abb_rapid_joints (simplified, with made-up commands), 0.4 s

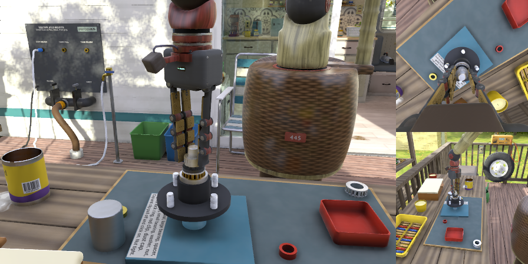R joints 17 27 29 81 0 43 -172, 634 -183 175, 0 0 -100, 43 90 0, 31. Torso joints 265. Camera 1137 -26 400, -90 -27 -34, -28 96 -1
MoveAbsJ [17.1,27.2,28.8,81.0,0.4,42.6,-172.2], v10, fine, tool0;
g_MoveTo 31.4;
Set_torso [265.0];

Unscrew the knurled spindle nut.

MoveAbsJ [17.1,27.6,28.7,80.6,0.4,42.9,-171.9], v10, fine, tool0;
g_MoveTo 41.6;
